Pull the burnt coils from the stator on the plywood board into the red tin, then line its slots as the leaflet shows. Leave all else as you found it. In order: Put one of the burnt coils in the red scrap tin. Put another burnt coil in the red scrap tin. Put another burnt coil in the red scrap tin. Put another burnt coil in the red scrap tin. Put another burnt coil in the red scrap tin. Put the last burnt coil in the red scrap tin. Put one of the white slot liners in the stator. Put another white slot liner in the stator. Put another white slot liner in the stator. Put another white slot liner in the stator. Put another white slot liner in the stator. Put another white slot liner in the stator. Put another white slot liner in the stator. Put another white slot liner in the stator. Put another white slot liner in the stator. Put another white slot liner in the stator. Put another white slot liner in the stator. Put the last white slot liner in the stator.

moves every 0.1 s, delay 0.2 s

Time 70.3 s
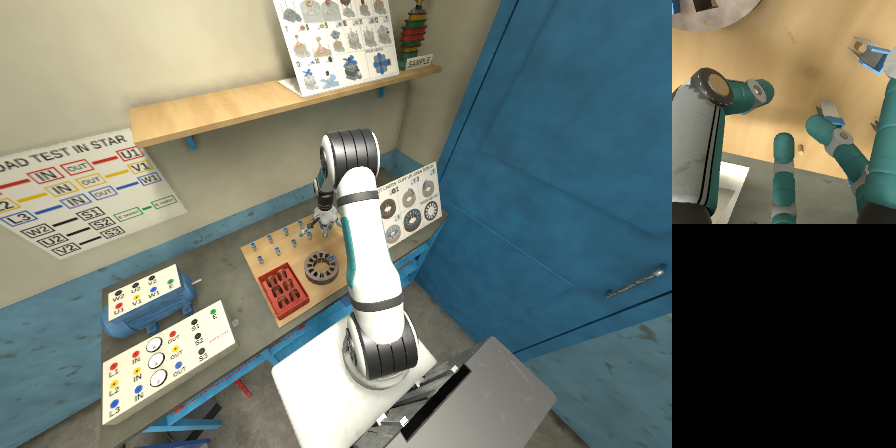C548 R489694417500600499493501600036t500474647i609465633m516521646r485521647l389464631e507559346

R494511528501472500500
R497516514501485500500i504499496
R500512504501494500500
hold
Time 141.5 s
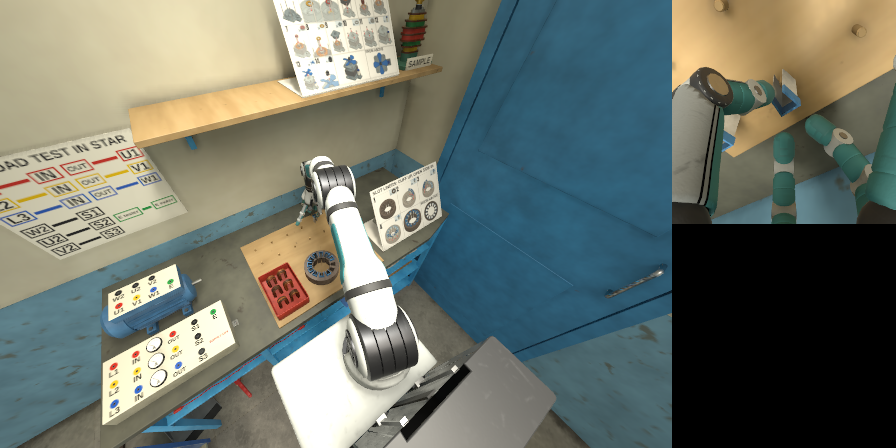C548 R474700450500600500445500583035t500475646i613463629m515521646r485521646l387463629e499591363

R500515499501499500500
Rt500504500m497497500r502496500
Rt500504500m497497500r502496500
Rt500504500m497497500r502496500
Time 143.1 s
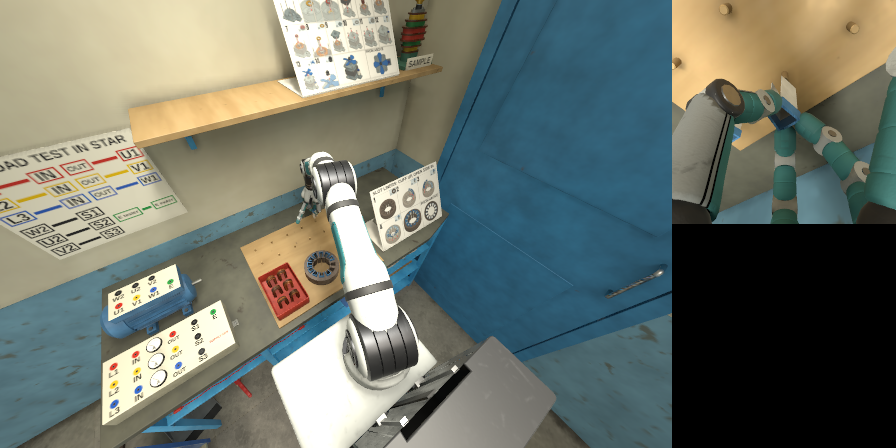C548 R474692447500600502454498589017t500484646i605466636m510514646r491514646l395466636e500579358

R512497458503541497500t500509495m496493496r504492496l507502504
R512499458502542497500i496501503l507502504
R513499458501542496500i494502503l507502504
R513499458500541496500i495502503r503492496l506502503
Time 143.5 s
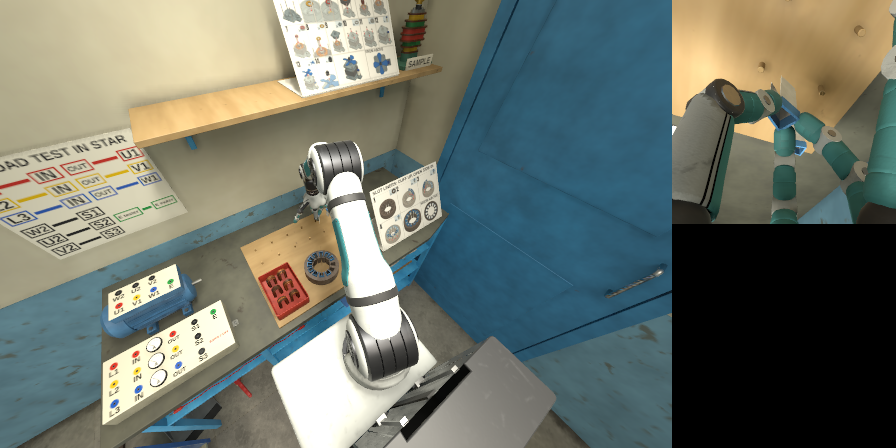C548 R480690430506600504510495599016t500484646i599468640m509514646r491513646l403469641e501564349

R513500459500541496500i499500500
R513500459499542496500i498501501l503501501
R513499459499542496500
R513499459498542496500
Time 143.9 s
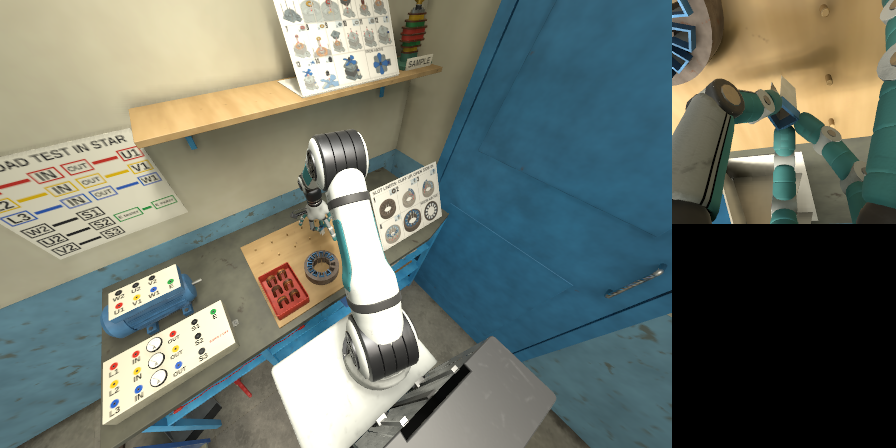C548 R485690413513599499565492575016t500484646i595469643m509513646r491513646l409471644e502557342

R514499459497542496500i497501501m497493496
R514499459497541497500
R514499459496541497500
R514500460496541498500i498500501l501500500
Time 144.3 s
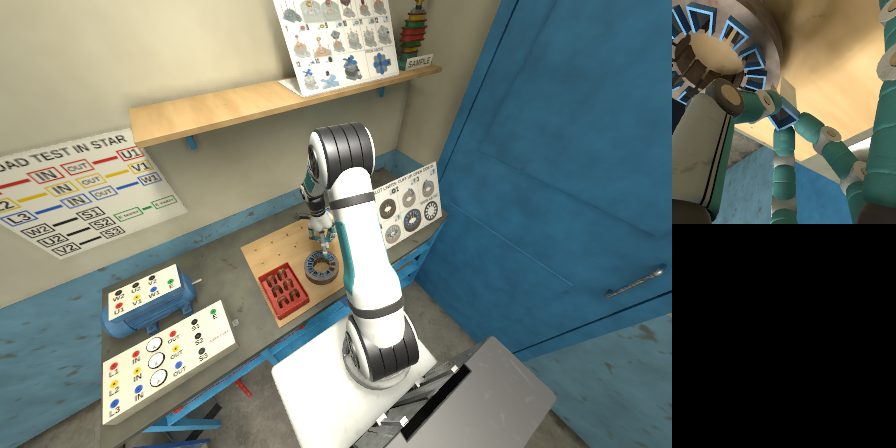C548 R491689395515598488597488523016t500484646i591470644m509513646r491513646l410471645e504552337

R514502462496539498500
R510508472497528499500
R506513484498516500500
R502510494499507500500
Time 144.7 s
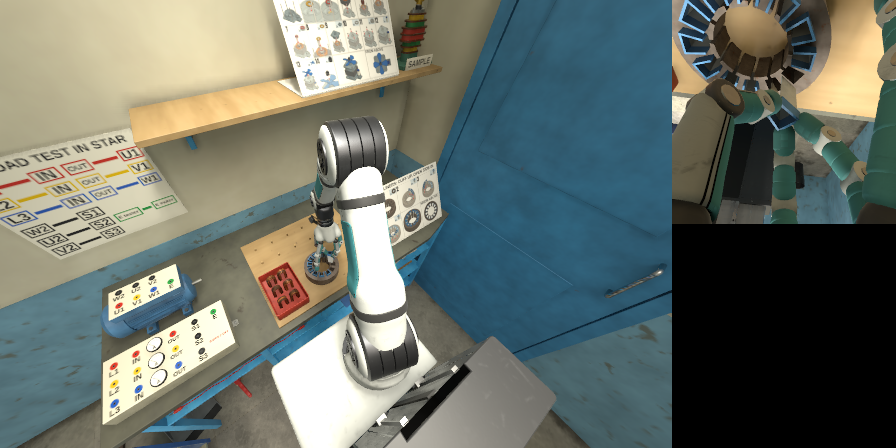C548 R496690378507597476593485468016t500484646i589471645m509513645r491513646l411471645e508548334

hold
hold
hold
hold
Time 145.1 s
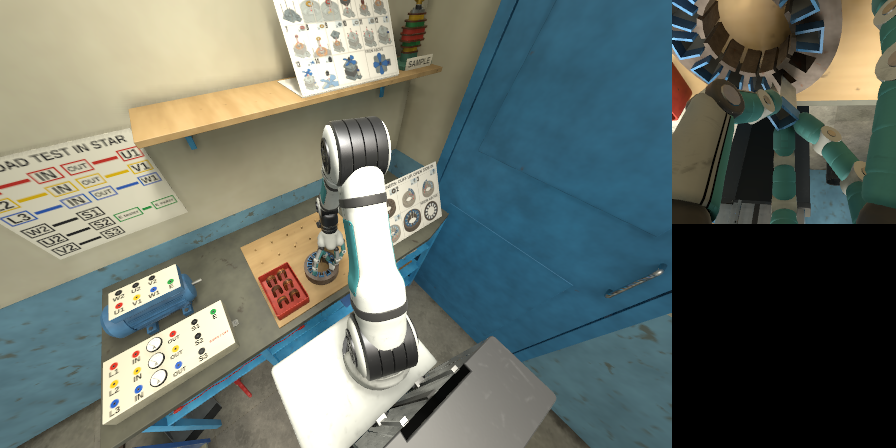C548 R496694376505596474590484459016t500484646i589471645m509513645r491513646l412471645e508550336

R501503499499500500500
R501507500498500501500
R500506503
R499502504
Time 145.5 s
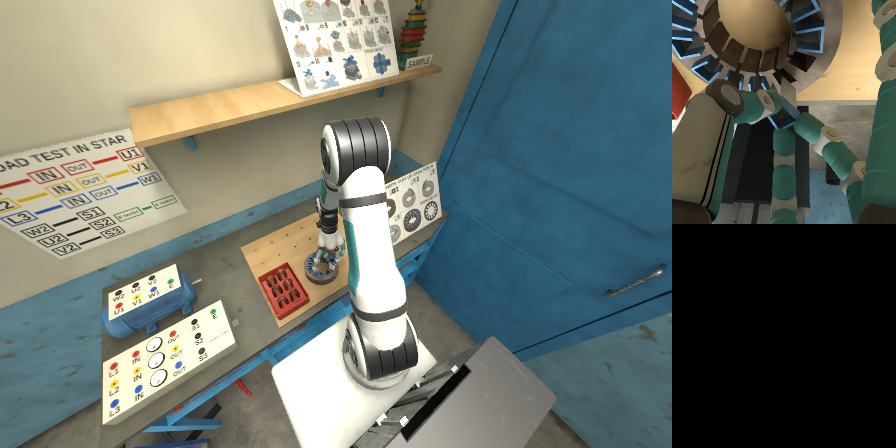C548 R496695376505596473590484459016t500484646i589471645m509513645r491513646l411471645e508551337

R500501500503500501500
R502503496507500501500
R503505492512500502500t500506497m500496498r501494497
R503506490515500503500
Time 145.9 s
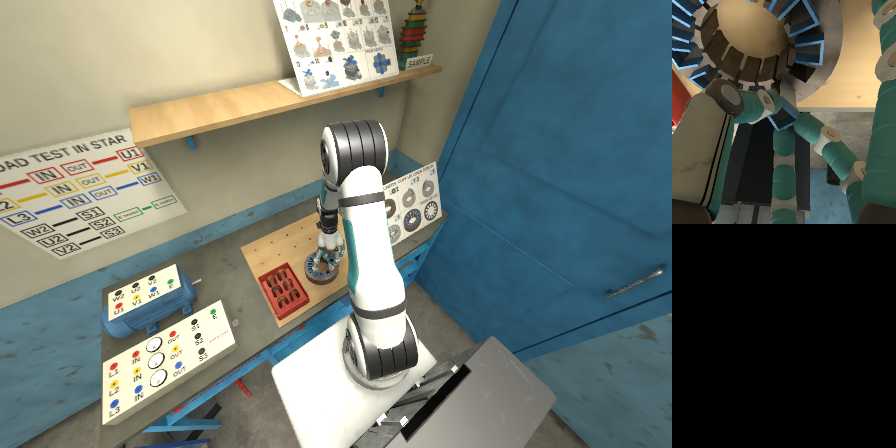C548 R496697376504597475590486459016t500484646i589471645m509513645r491513646l411471645e508550337

R502508491514500503500
R502510493511500502500
R501512496507500501500
R501511498
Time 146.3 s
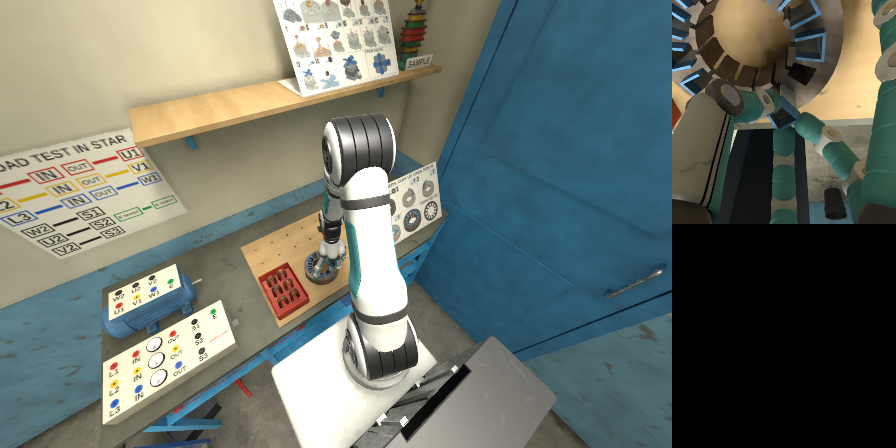C548 R497699374501600492590496457017t500483646i589471645m510513645r491513646l411471645e509547333

R501509500
R501506500
R501503499
hold
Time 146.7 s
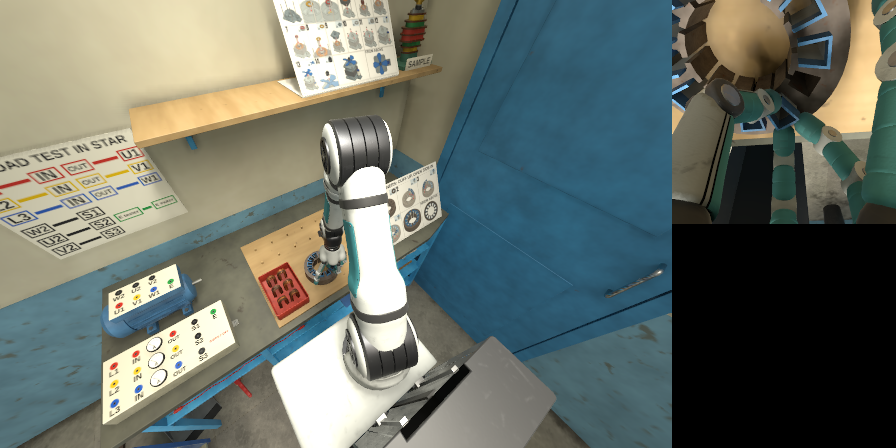C548 R497705373500600498590499457017t500483646i589471645m510513645r491513646l411471645e508549335

Rt500508496m499495498
Rt500509495m498494497r502493496
Rt500507496m498495498r502494497
R501500499t500502499m500498499r501498499
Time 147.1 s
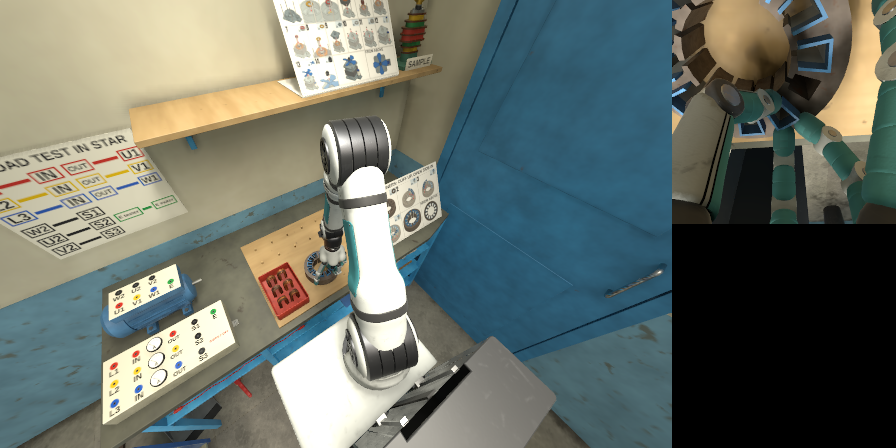C548 R497705373500600498590500457017t500483646i589471645m510513645r491513646l411471645e508549335

R501499499t500499500m500501500r500501500
Rm501501500r499501500
Rt500499500m501501500
Rt500499500m501501500r499501500
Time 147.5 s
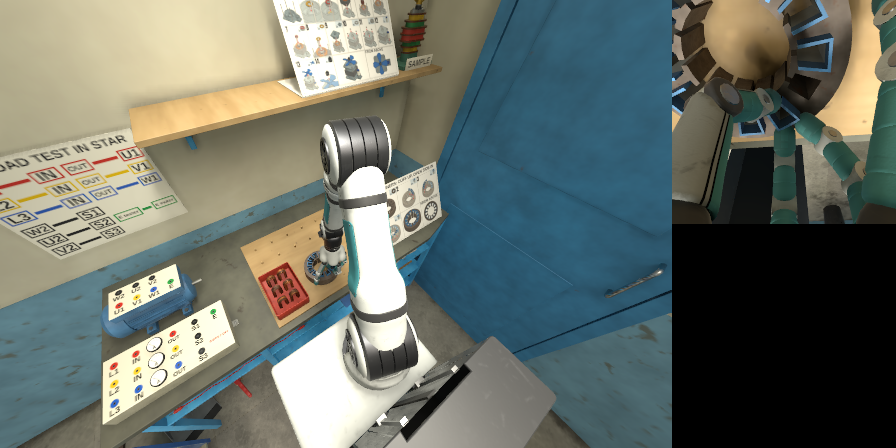C548 R497705373500600498590500457019t500482646i589471645m510514646r491514646l411471645e508549335

R501498500t500497500i503499499m502503500r497503500l497499499
R501491499t500493500i510497495m504505500r495506500l490497495
R500483502500498501500t500493500i513496492l487496493
R499476513500488500500i516495489m503504501r497504501l484495490
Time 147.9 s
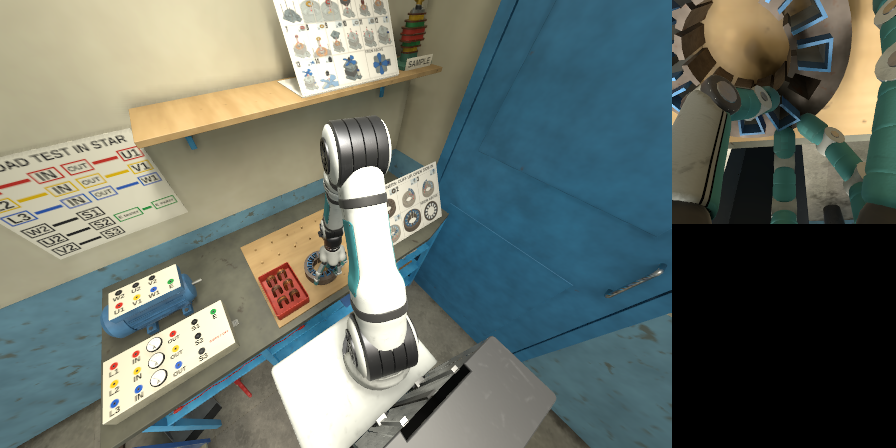C548 R497705373500600498590499457023t500480646i591470645m511516646r489516646l410471644e508549335

R499475527500477500500i514496489m502502501l486495490
R498483541500466500500i511497491l489496492
R498493549500459500500l493498494
R497499552500456500500i504499497
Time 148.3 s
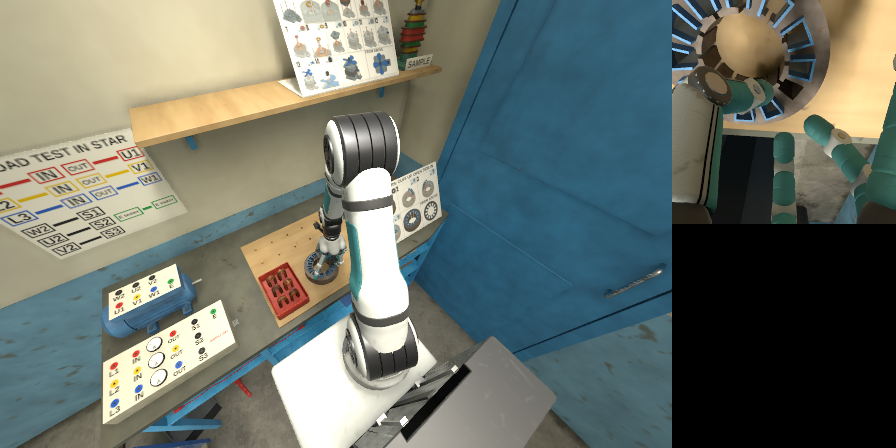C548 R496695381500600498598500480035t500474646i607465634m514520646r485521647l393465634e510546331

R497499552501455500500
R497499552501455500500
R497499552501455500500
R497499552501455500500
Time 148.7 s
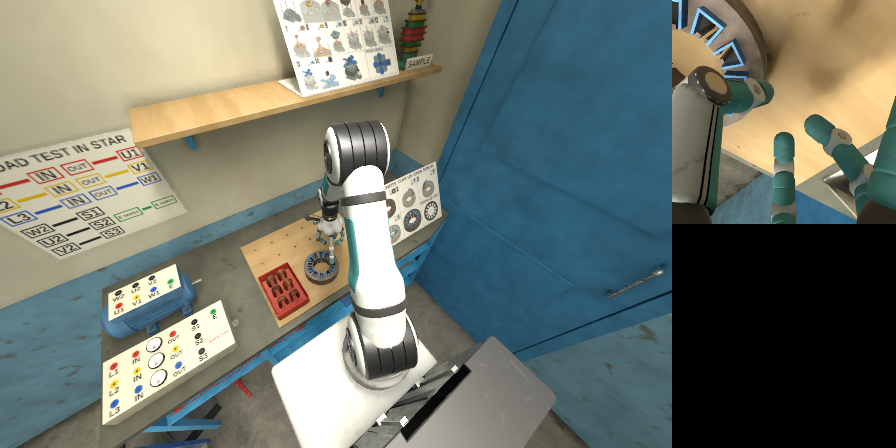C548 R494694406501600499586500551035t500474646i613464629m515520646r485521647l388464630e509555342

R497499552501455500500
R497499552501455501500
R496499552501455501500
R496499552501455500500
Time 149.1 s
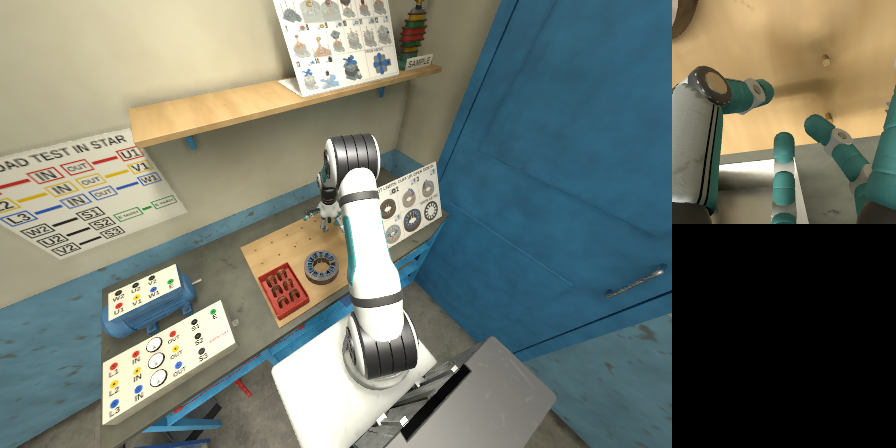C548 R493694429501600499536500593035t500474646i613464629m515520646r485521647l388464629e508567352

R497500551501456500500
R498501547500459500500
R497502543500462501500
R497507533501471501500
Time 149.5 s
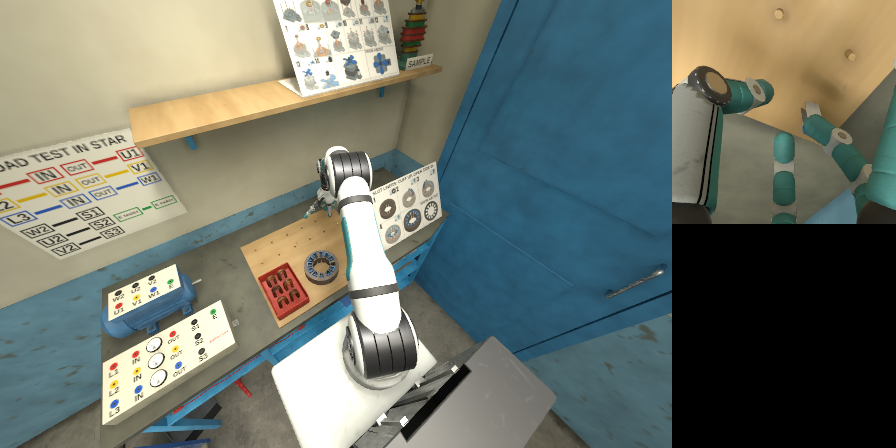C548 R492695451501600499473501596035t500474646i613464629m515520646r485521647l388464629e508584362

R499515521502482500500
R500514510501491500500
hold
hold
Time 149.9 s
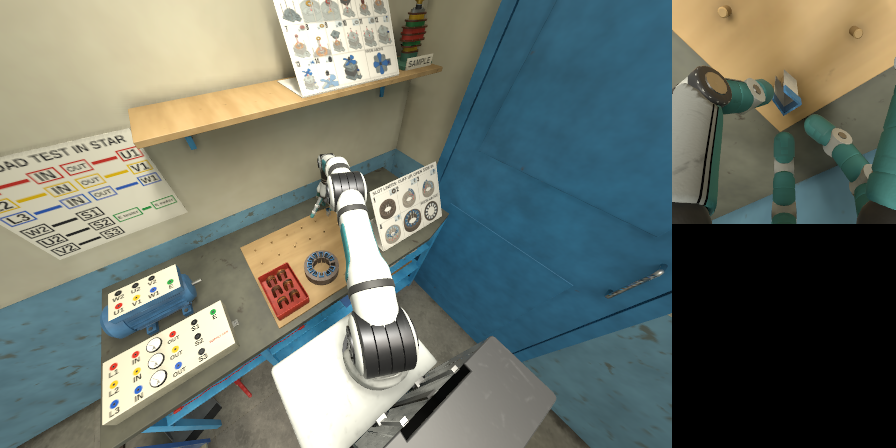C548 R491700461500600500445501584035t500474646i613464629m515520646r485521647l388464629e507598367

hold
R500499498501500500500
R499502499t500501500m499499500r501498499
R499511500t500504500m497496500r503495499
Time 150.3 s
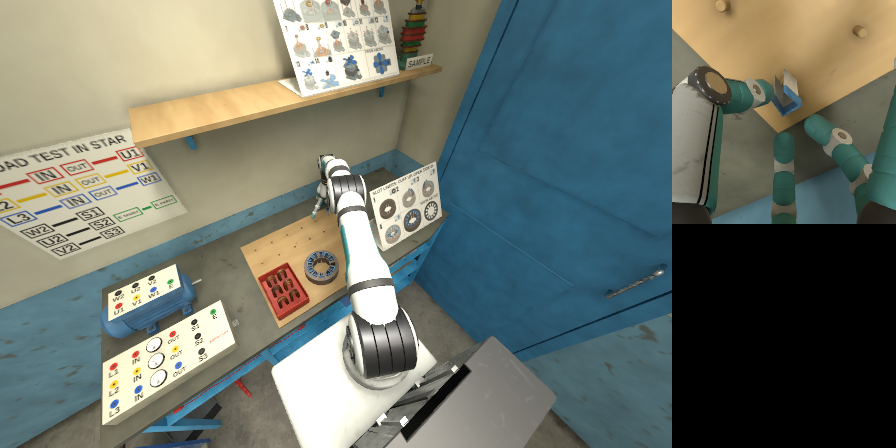C548 R491700461500600500444500583035t500474646i613464629m515520646r485521647l388464629e507600368

R499517500r503496500
R499513499t500504500m497496500r503497500
Rt500504500m497496500r503497500
Rt500504500m497496500r503496500
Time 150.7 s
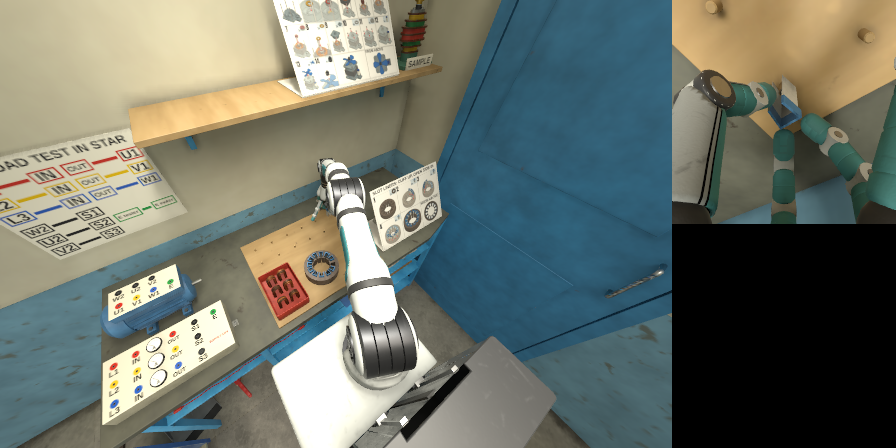C548 R490705462500600500444500583028t500477646i613464629m513517647r487517646l388464629e507603368

Rt500504500m497496500
Rt500504500m497496500r503496500
Rt500499500m500499500r503496500
Rt500501499m499498499r501499499
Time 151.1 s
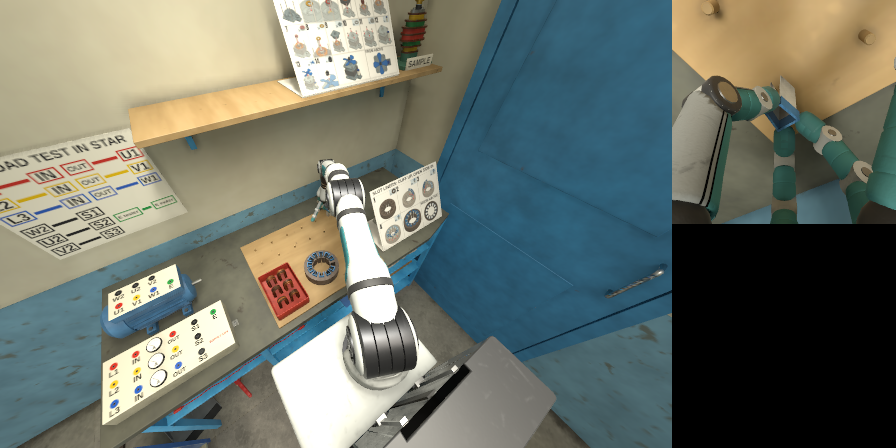C548 R490706462500600500444500583020t500481647i613464629m510514647r490514647l388464629e507604368

Rt500506497i499500501m497495497r502496497l502500502
Rt500511494i495501504m495493495r503494495l505501504
Rt500512494i493502506m494492494r504493495l506502505
Rm495492495l506502505
R500498498t500510495i494502505l506502505
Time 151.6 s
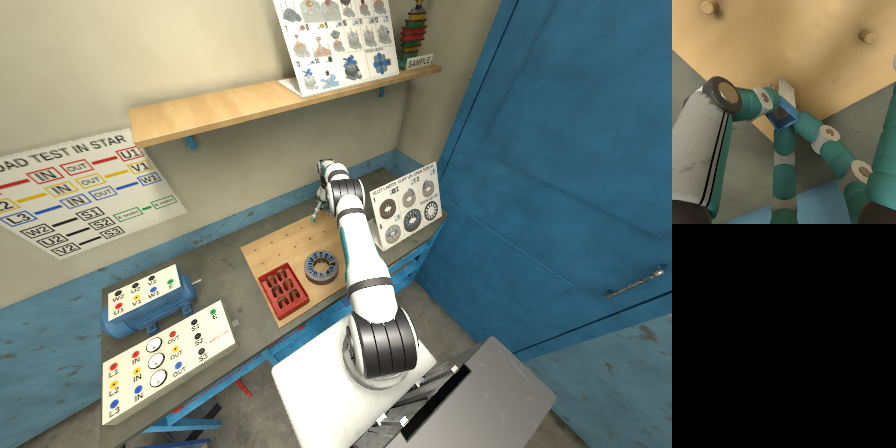C548 R490706462500600500444500583016t500482646i610464632m508512646r492512646l390464632e507604368

Ri494502505l506502505
Ri494502505m497492496l506502504
Ri494502504l506502504
Ri497501502l506502504
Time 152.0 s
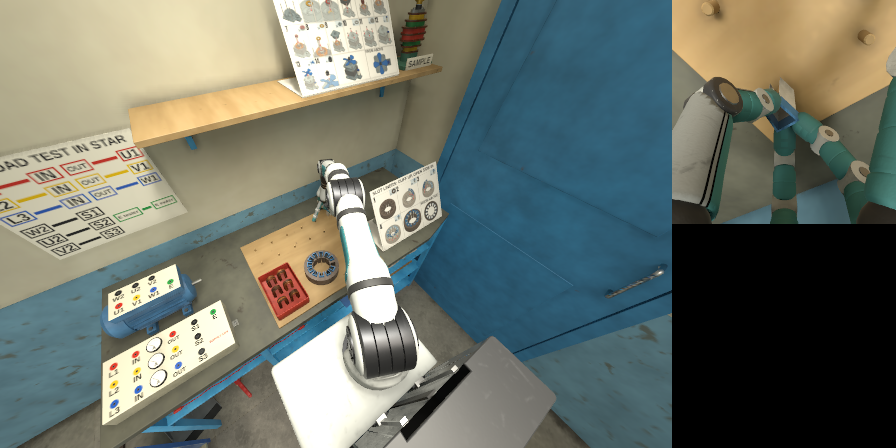C548 R490706461500600500444500583015t500483646i604466637m508512646r492512645l396466637e507604368

R501493499r503493497l507502504
R501484499i498501501l507502504
R501472494500503500500
R501462485500509499500i497501502l505502502
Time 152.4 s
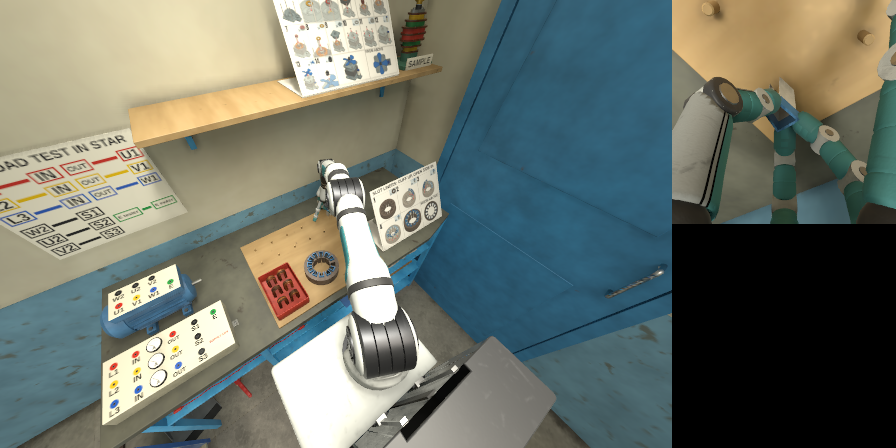C548 R490705461500600500444500583015t500483646i599468640m508512646r492512645l403468641e507603368

R503465473499518498500i497501502
R504480460498529498500
R506492451498536497500
R506497446497540497500
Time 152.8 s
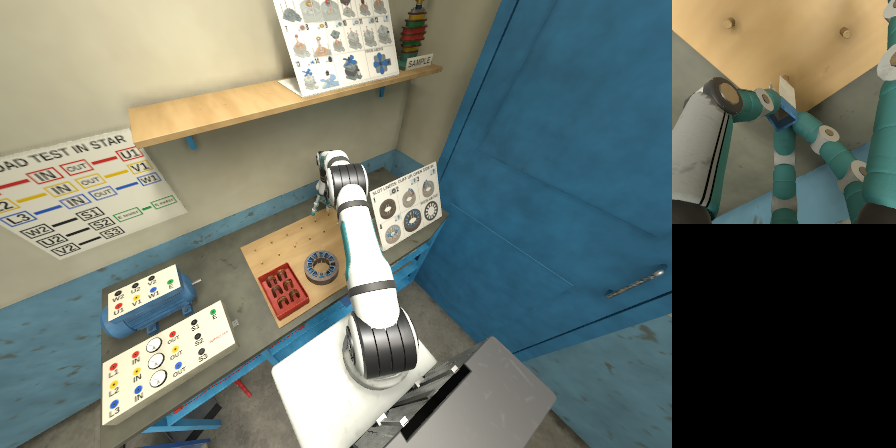C548 R491691454502600500462501592015t500483646i596469643m508512646r492512646l411471645e507582362

R507498443496542497500
R507499442496542498500
R507499442496542499500
R507499442495543499500
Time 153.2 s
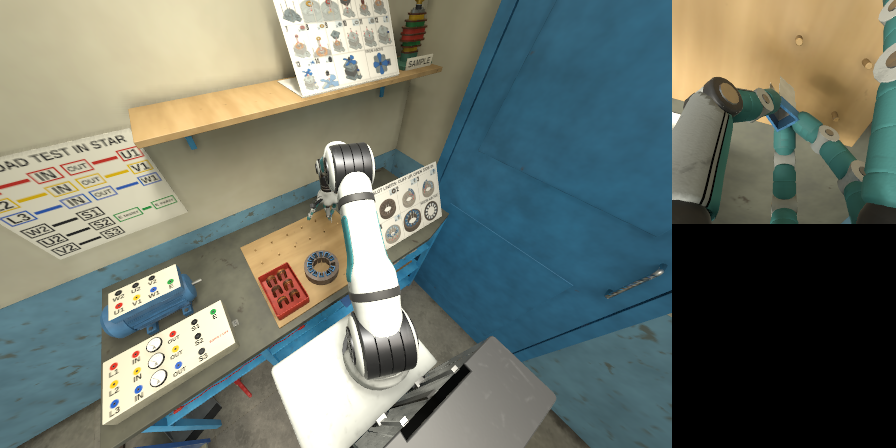C548 R493690434504600495513504599015t500483646i595469643m508512646r492512646l411471645e508569354

R508499443494543500500
R508499443495543501500
R508499443495543501500
R508499443495542501500m497491496r502493496
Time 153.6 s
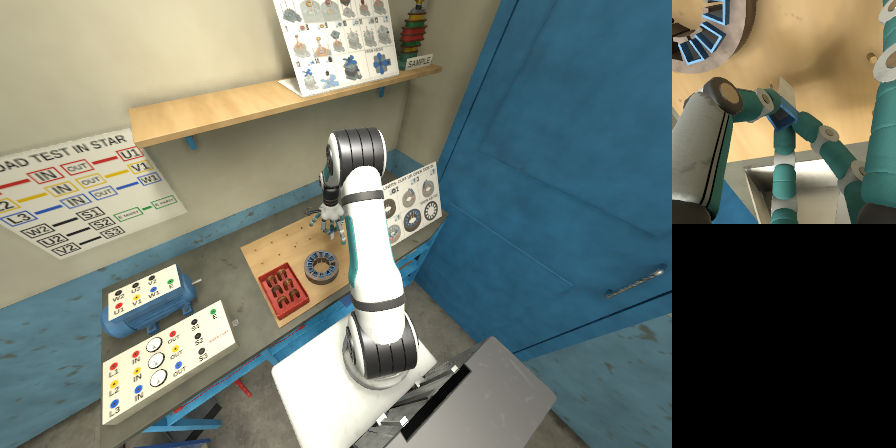C548 R496690406498599487574510566015t500483646i595469643m508512646r492512646l411471645e511554342

R507503449496537502500
R505510465498525502500
R503513482498513501500
R501509494499505500500
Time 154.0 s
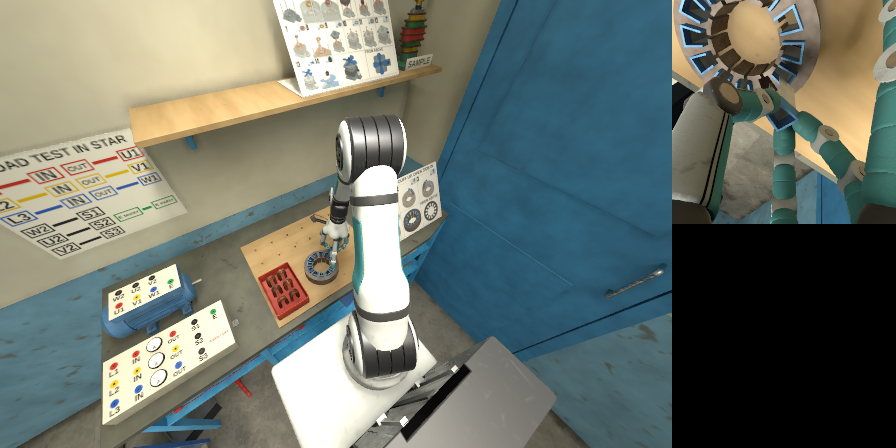C548 R499691384488598485598514515015t500482646i595469643m508512646r492512646l411471645e515547334

hold
R501499499
hold
hold
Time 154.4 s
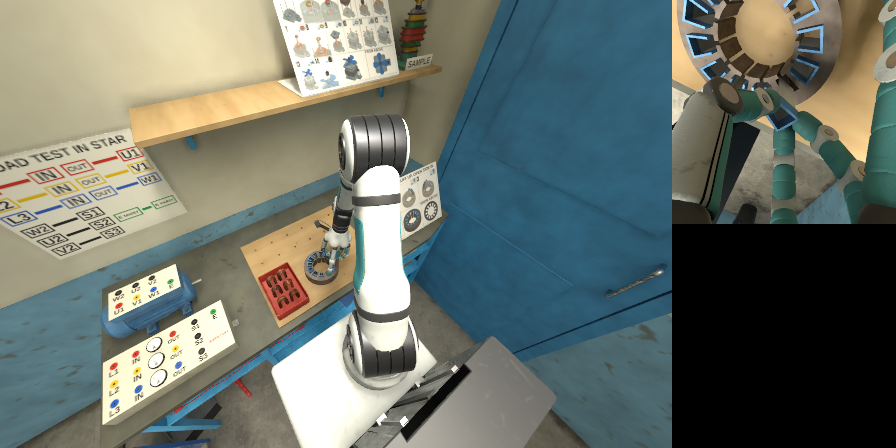C548 R499694381487598486599514507015t500482646i595469643m508512646r492512646l411471645e515548335

R501503499
R501507500
R503506502501500500500
R504502503
